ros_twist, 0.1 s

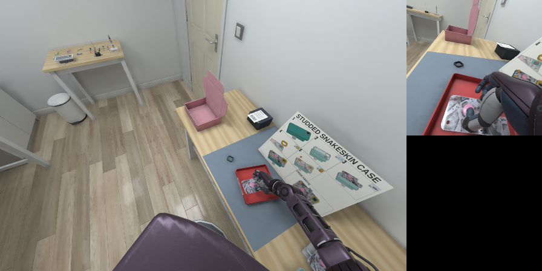R 461 -33 43, -22 36 -91, 87 49 -2, 21, tips 13 15 90, 14 62 90, 6 37 60, -8 34 53, -17 33 48. Base. Camera 112 39 771, 49 34 -80, 56 -83 0

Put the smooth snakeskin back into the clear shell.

twist: {linear: {x: -0.044, y: 0.008, z: 0.128}, angular: {x: 0.05, y: 0.04, z: -0.18}}
gripper: {position: 0.024}
thumb: {thumb_x: 0.000, thumb_y: 0.000, thumb_z: 0.000}
index: {index_x: 0.000, index_y: 0.000, index_z: 0.000}
middle: {middle_x: 0.000, middle_y: 0.000, middle_z: 0.000}
ring: {ring_x: 0.003, ring_y: -0.003, ring_z: -0.013}
little: {little_x: 0.000, little_y: 0.000, little_z: 0.000}
cmd_vel: {linear: {x: 0.000, y: 0.000}, angular: {z: 0.00}}
